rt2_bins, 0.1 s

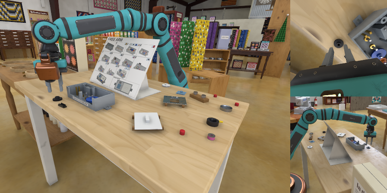R 888 -271 50, 0 0 -100, -82 57 0, 32. Base. Camera 1200 398 277, -78 -52 -36, -56 82 4

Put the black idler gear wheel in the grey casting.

0 128 128 126 128 128 128 180 128 128 128
